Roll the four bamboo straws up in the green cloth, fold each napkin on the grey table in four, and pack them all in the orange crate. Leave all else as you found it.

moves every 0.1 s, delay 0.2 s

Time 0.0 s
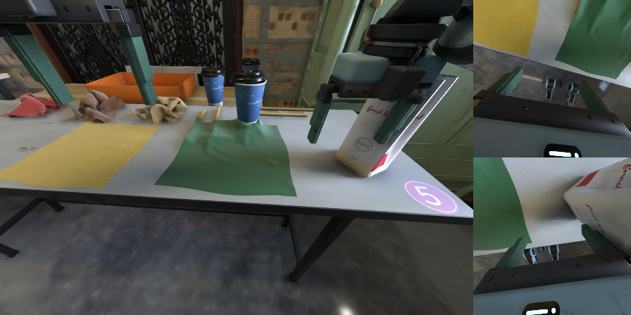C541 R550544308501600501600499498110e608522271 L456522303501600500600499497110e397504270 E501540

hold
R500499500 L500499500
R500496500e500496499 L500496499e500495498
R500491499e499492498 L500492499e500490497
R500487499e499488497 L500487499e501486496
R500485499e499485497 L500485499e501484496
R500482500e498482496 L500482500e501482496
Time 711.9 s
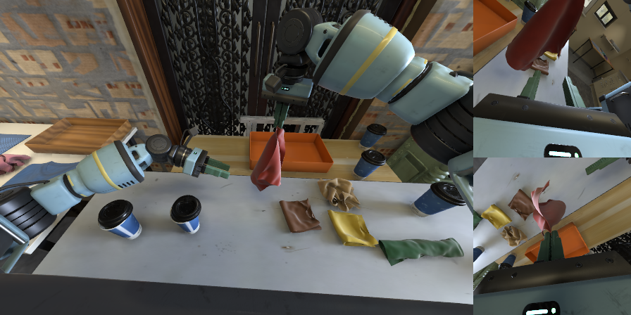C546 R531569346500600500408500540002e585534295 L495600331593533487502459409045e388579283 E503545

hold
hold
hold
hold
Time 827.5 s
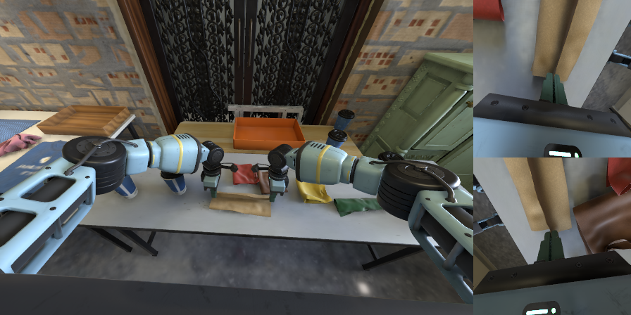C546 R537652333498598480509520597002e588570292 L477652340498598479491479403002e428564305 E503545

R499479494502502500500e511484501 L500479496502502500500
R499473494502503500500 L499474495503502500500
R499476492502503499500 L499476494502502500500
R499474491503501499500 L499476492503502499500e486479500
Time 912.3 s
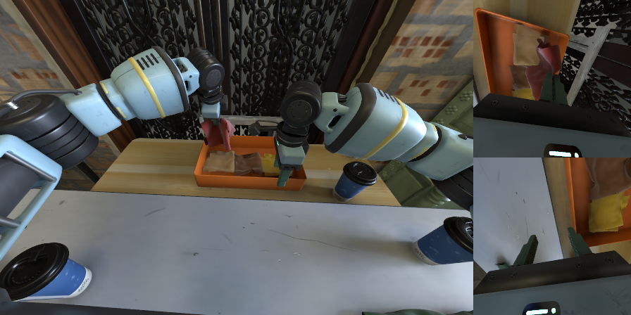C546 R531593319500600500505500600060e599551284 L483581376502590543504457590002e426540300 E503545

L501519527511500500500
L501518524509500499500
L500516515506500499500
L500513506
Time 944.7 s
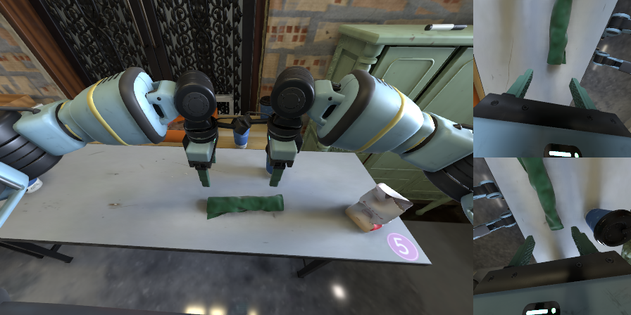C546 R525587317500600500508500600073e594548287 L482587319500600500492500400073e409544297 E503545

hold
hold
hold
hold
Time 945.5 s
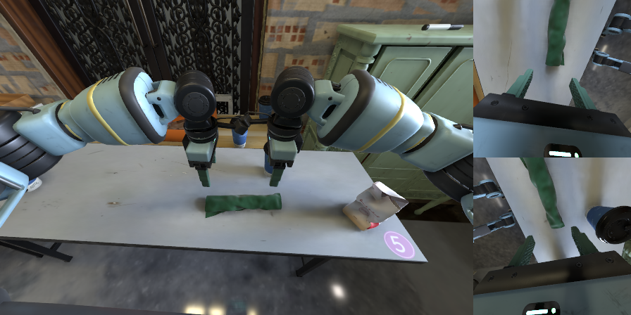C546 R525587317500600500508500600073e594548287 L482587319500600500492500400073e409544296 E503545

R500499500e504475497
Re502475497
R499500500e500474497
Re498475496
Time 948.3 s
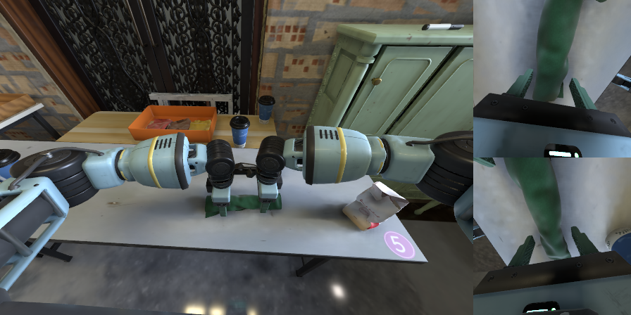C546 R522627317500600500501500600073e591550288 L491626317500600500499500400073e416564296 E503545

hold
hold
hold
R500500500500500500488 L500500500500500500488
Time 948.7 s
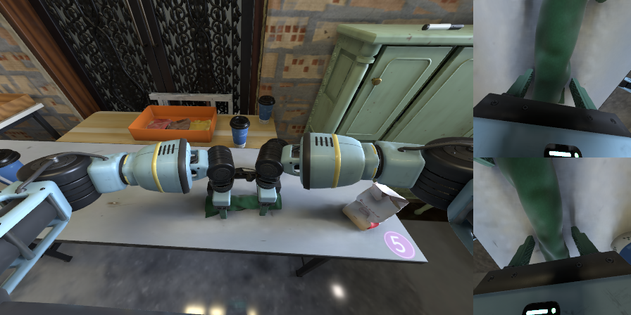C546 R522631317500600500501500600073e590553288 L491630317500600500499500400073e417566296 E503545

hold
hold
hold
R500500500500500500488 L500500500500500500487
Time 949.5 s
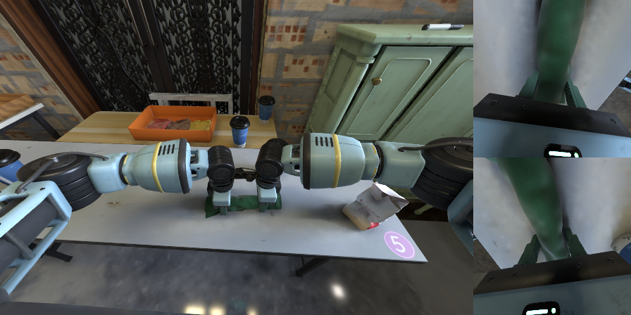C546 R522631317500600500501500600049e590553288 L491630317500600500499500400048e417566296 E503545

L500500500500500500490
L500500500500500500497
hold
hold
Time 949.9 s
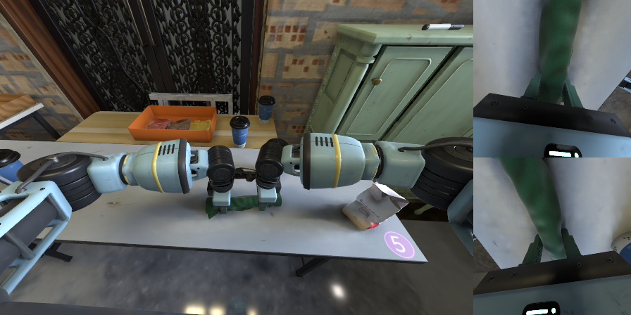C546 R522631317500600500501500600037e590553288 L491630317500600500499500400037e417566296 E503545

hold
R500500500500500500496 L500500500500500500497
L500500500500500500497
hold
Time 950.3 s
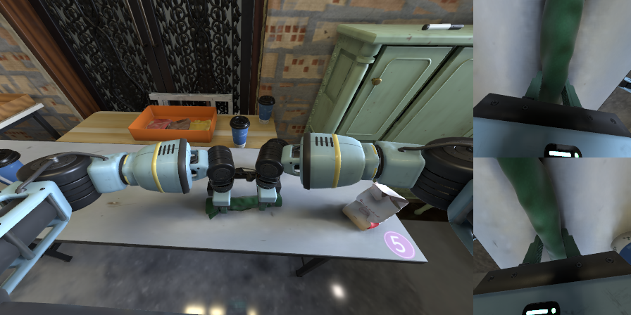C546 R522631317500600500501500600037e590553288 L491630317500600500499500400032e417566296 E503545

hold
R500500500500500500496 L500500500500500500496
hold
hold
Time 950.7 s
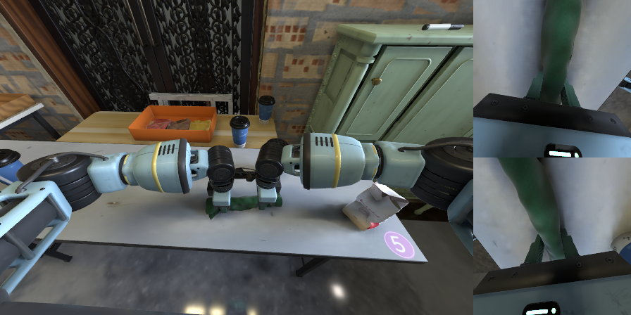C546 R522631317500600500501500600033e590553288 L491630317500600500499500400032e417566296 E503545

hold
R500500500500500500497 L500500500500500500496
hold
R500500500
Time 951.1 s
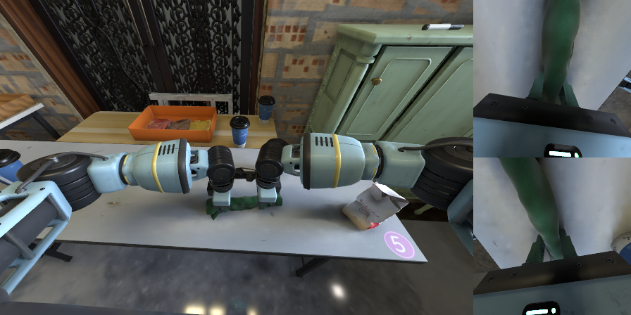C546 R522631317500600500501500600027e590553288 L491630317500600500499500400025e417566296 E503545

hold
R500500501501501500494 L500501499500500500495
hold
hold
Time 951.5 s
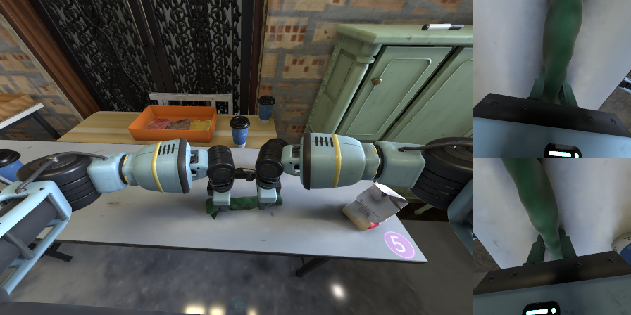C546 R522630317500600500500500600025e590553288 L491630317500600501499501400023e417566296 E503545

hold
hold
R500500501500501500504 L500500499499501500493
hold
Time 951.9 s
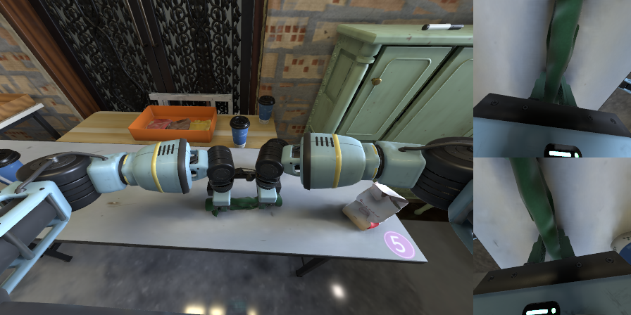C546 R522630317500600500501500600025e590553288 L491630317500600501500501400023e417566296 E503545

R501501501501501500504
R501501502
hold
R501500502500502500490 L500501497499502500490
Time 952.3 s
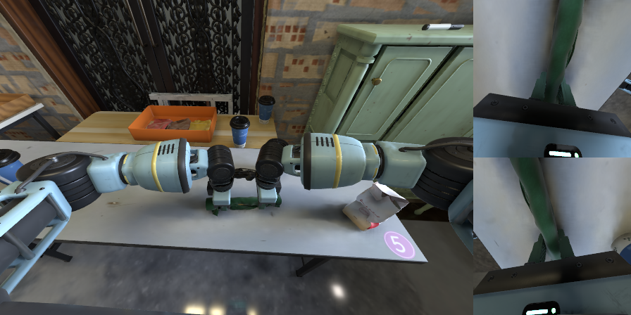C546 R522630317499600500500500600023e591553288 L491630317500600501501501400022e417566296 E503545

hold
hold
hold
hold
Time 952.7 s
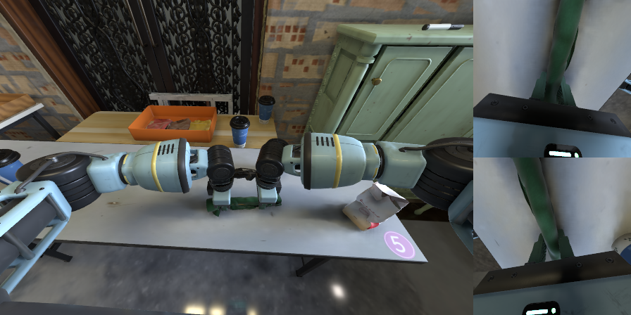C546 R522630316499600499500501600023e591553288 L491630318500600501501501400021e416566296 E503545

hold
hold
hold
hold
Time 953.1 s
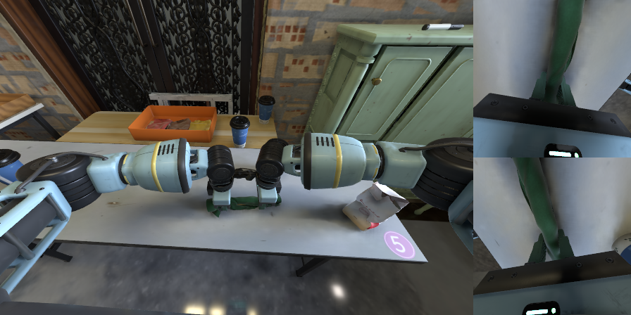C546 R522630316499600499499501600023e591553288 L491630318500600501501501400021e416566296 E503545

hold
hold
hold
hold
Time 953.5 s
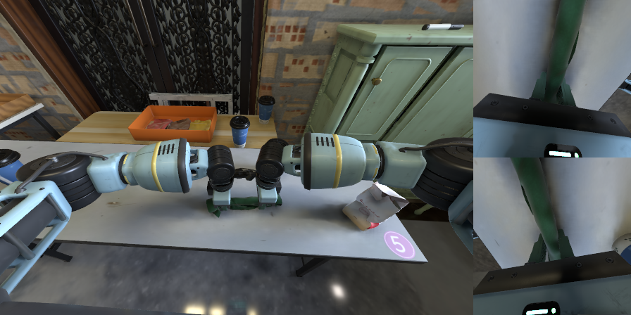C546 R522630316499600499500501600023e591553288 L491630318500600501501501400021e417566296 E503545

hold
hold
hold
hold
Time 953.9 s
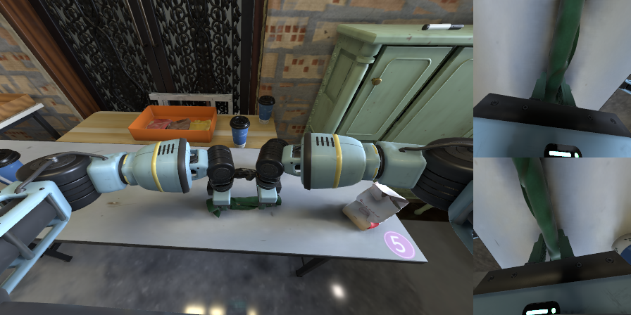C546 R522630316499600499499501600023e591553288 L491630318500600501501501400021e417566296 E503545

hold
hold
hold
hold
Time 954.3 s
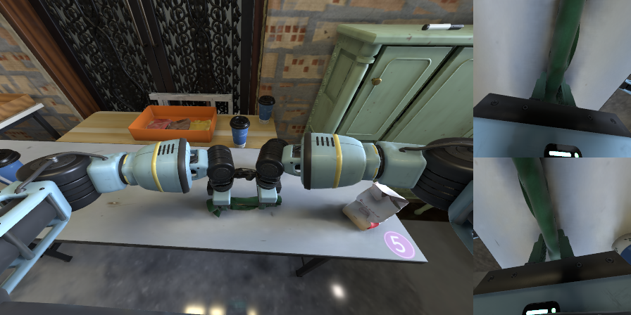C546 R522630316499600499499501600023e591553288 L491630318500600501501501400021e417566296 E503545

hold
hold
R500502502501501499492
R500502502501501499497
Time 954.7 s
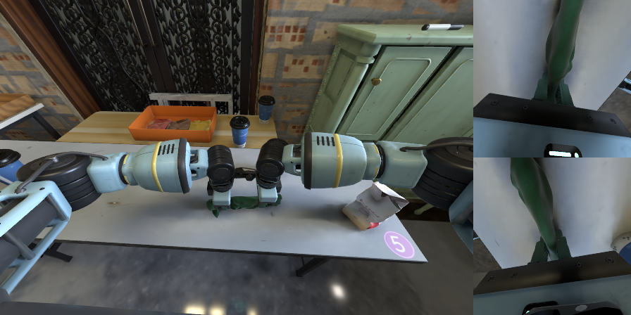C546 R522630317499600500500500600017e591552288 L491630317500600500500500400016e417566296 E503545

R500502501500501500492
L500501498500501500509
hold
R501502502501502500514
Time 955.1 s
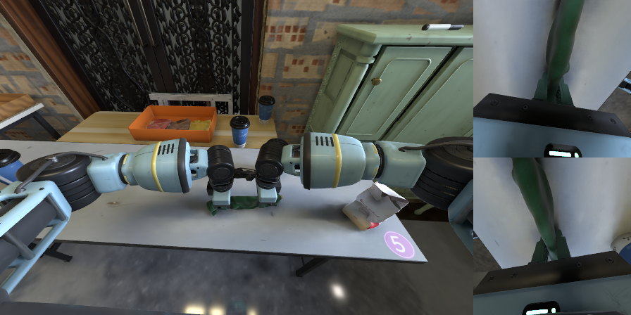C546 R522630317500600500500500600015e590552288 L490630317500600501500501400016e417566296 E503545

hold
R500502501500501500492
R499501500500501500486
hold
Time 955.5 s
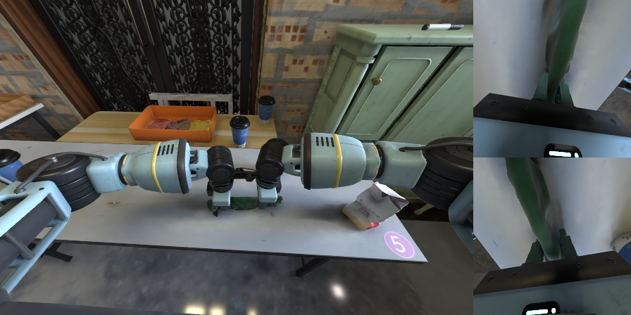C546 R522630317500600501501499600029e591552288 L491630317500600500499500400016e416566296 E503545

R500500500
hold
hold
hold
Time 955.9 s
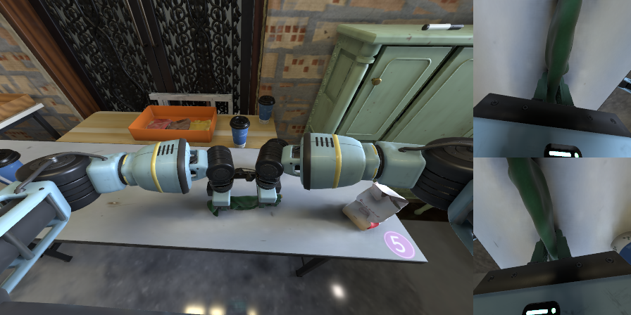C546 R522630317500600501501499600017e590553288 L490630317500600501499501400016e416566296 E503545

hold
hold
hold
hold
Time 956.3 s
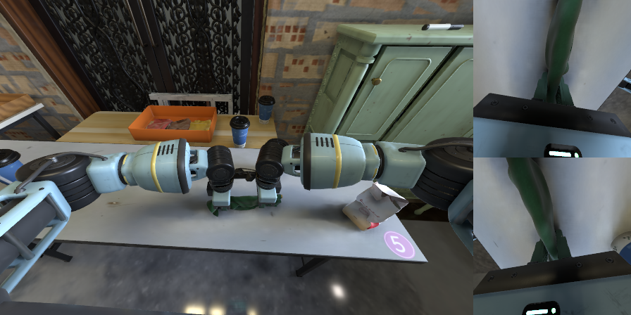C546 R522630317500600501501499600017e591553288 L490630317500600500499500400016e416566296 E503545

hold
hold
hold
hold
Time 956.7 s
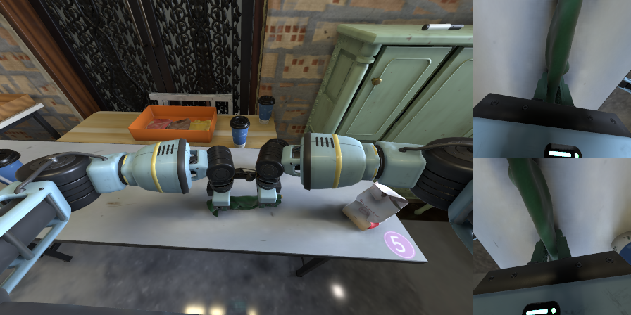C546 R522630317500600501501499600017e591553288 L490630317500600500499500400016e416566296 E503545

hold
hold
hold
hold
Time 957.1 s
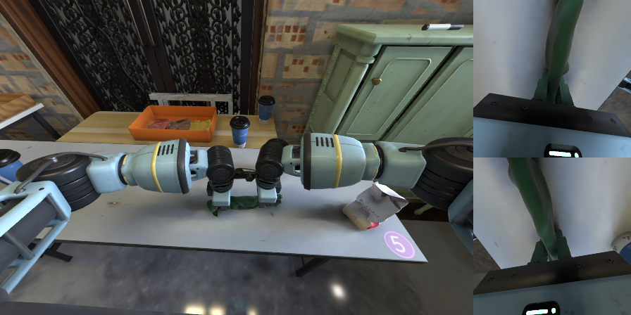C546 R522630317500600501501499600017e591553288 L490630317500600500499500400016e416566296 E503545

hold
hold
hold
hold
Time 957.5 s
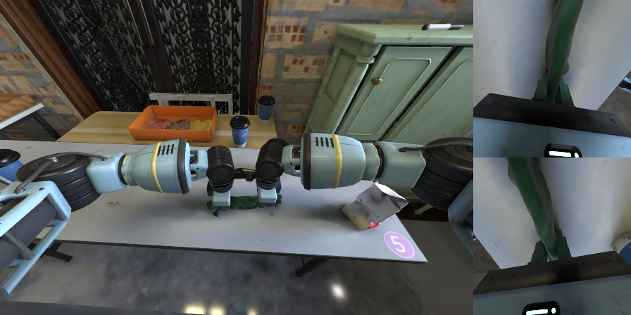C546 R522630317500600501501499600017e591553288 L490630317500600500499500400016e416566296 E503545

hold
hold
hold
hold
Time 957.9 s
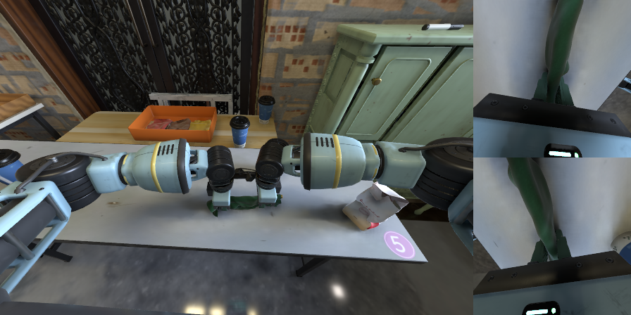C546 R522630317500600501501499600017e591553288 L490630317500600500499500400016e416566296 E503545

hold
hold
hold
hold
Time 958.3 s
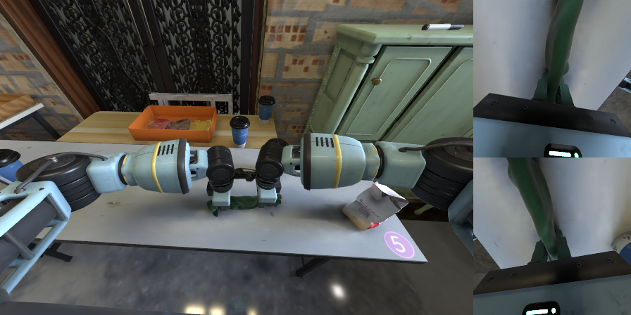C546 R522630317500600501501499600017e591553288 L490630317500600500499500400016e416566296 E503545

hold
hold
hold
hold
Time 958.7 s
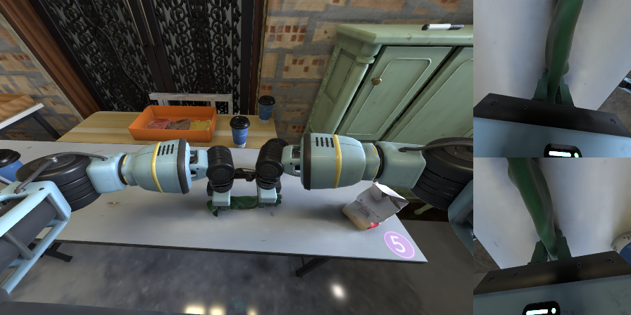C546 R522630317500600501501499600017e591553288 L490630317500600500499500400016e416566296 E503545

hold
hold
hold
hold
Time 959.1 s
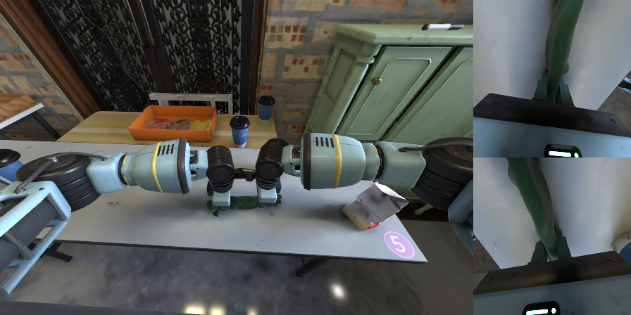C546 R522630317500600501501499600017e591553288 L490630317500600500499500400016e416566296 E503545

hold
hold
hold
hold
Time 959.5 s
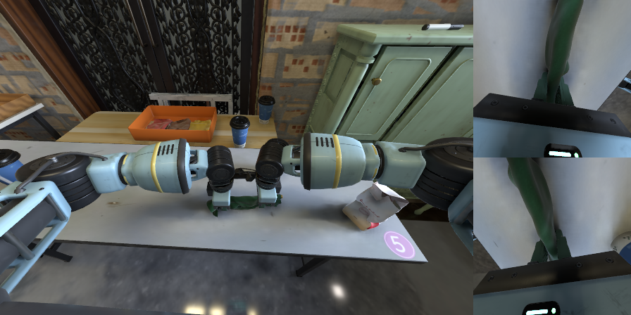C546 R522630317500600501501499600017e591553288 L490630317500600500499500400016e416566296 E503545

hold
R500499501 L500500500
R500495501 L500496500
R500491500500500500500 L500491501
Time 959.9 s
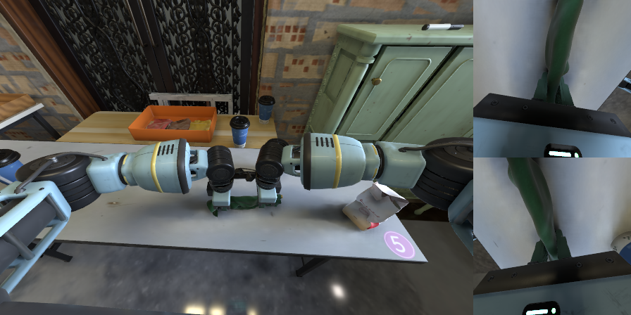C546 R522630317500600501501499600017e591553288 L490630317500600500499500400016e416566296 E503545

R500488499e502491500 L500488501
R500488500e501490500 L500488500
R500488500 L500488500
R500490500 L500489501
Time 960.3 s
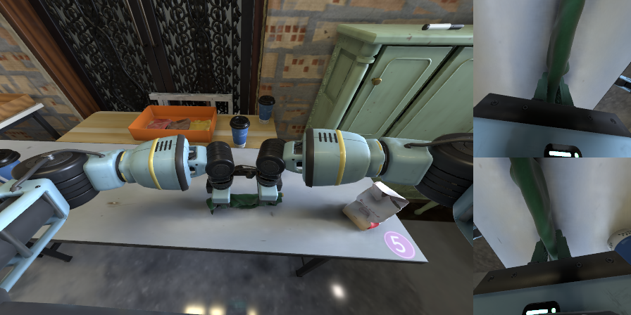C546 R522627317500600501501499600016e591550288 L490626317500600501499501400016e416565296 E503545

R500494500
L501498500
hold
R500500500
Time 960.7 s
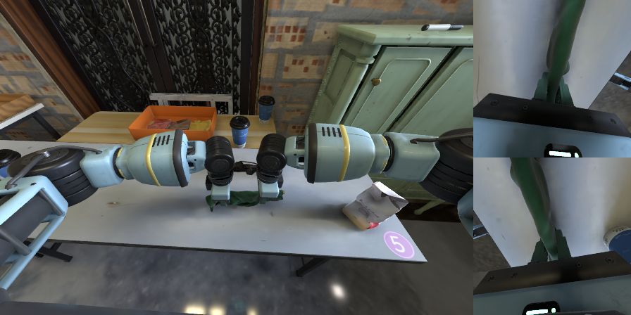C546 R522623317500600501501499600016e591548288 L490623317500600500499500400016e416563296 E503545

L500500500
hold
hold
hold
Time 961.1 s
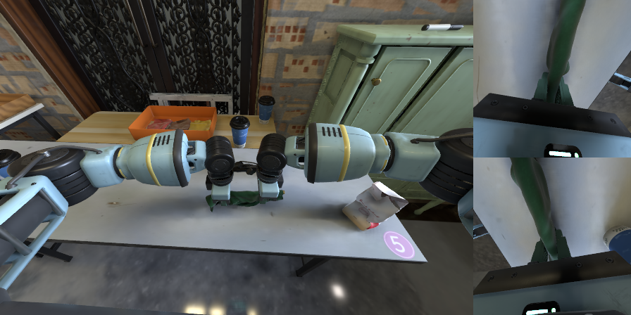C546 R522623317500600501501499600016e591548288 L491623317500600500499500400016e416563297 E503545

hold
hold
hold
R500492500 L500492500
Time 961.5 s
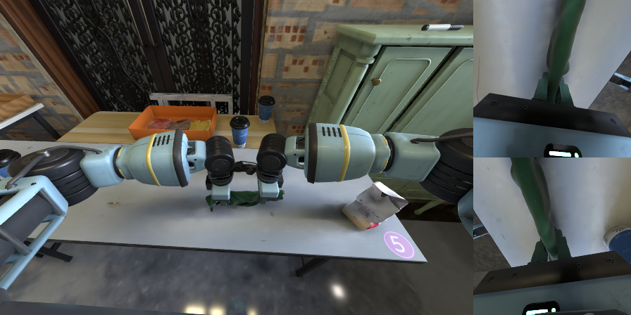C546 R522623317500600501501499600016e591548288 L491623317500600500499500400016e416563297 E503545

R500483500 L500483500
R500479500 L500479500
R500480499 L500480500
R500480500 L500480500e502487503
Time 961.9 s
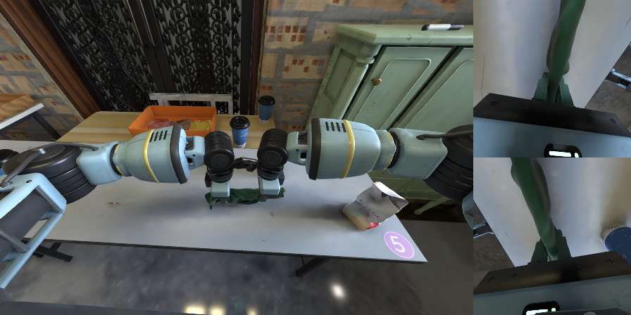C546 R522620317500600501501499600016e592546288 L491619317500600500499500400016e416561297 E503545

R500480500e501487499 L500481500e502486503
R500480500 L500480500
R500480500 L500480500
R500480500 L500480500
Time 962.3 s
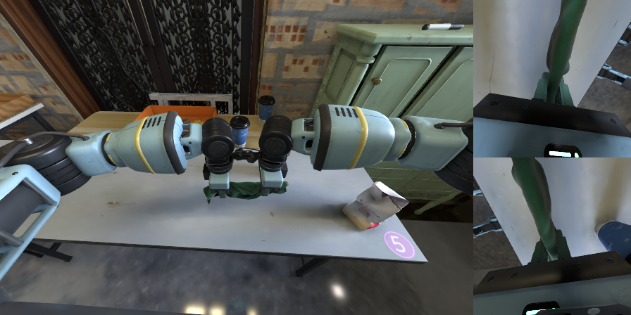C546 R522610317500600501501499600016e593542287 L491609317500600500499500400016e416556298 E503545

R500480500 L500481500
R500480500 L500480500
R500481500 L500482500
R500488500 L500489500
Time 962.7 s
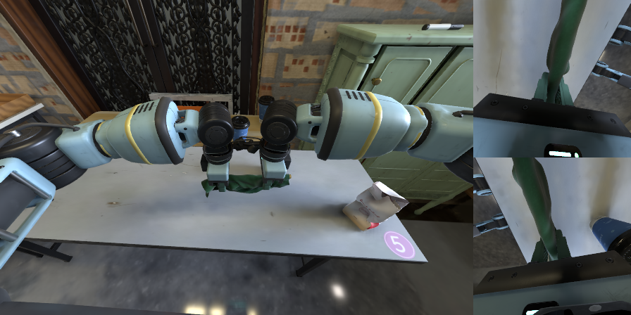C546 R522601317500600501501499600016e593537287 L490600317500600500499500400016e415552298 E503545

hold
hold
hold
hold
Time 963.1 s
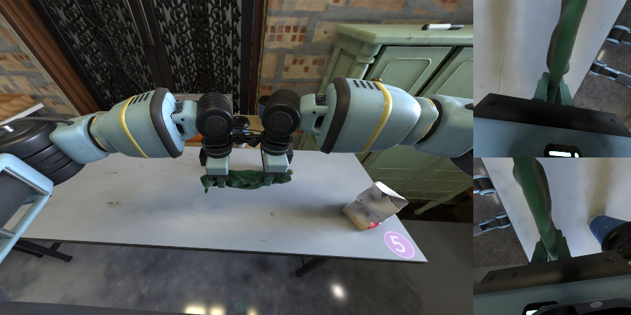C546 R523597317500600501501499600016e593535286 L491596317500600500499500400016e416549298 E503545

hold
hold
hold
hold
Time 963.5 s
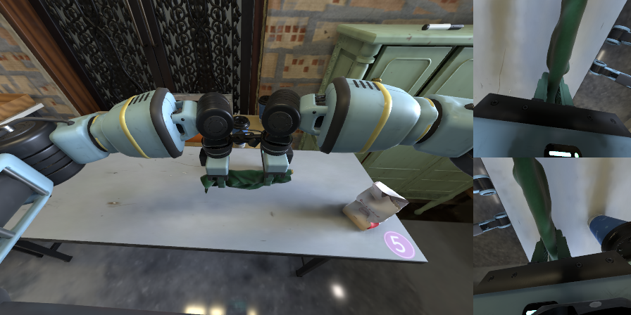C546 R523597317500600501501499600016e593535286 L491597317500600500499500400016e416549298 E503545

hold
B501502500
B503503500
R499500500 B504504500
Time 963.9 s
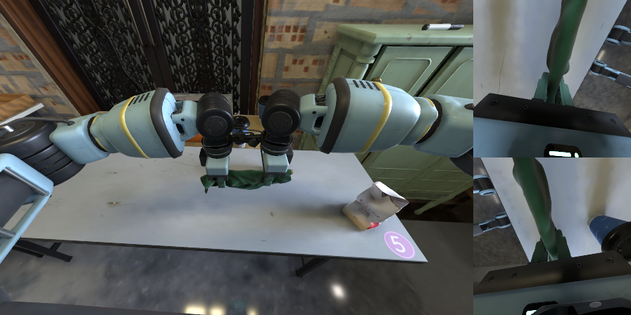C546 R523597317500600501501499600016e593535286 L491597317500600500499500400016e416549298 E503545

B504505500
B505506500
B506506500
B506507500
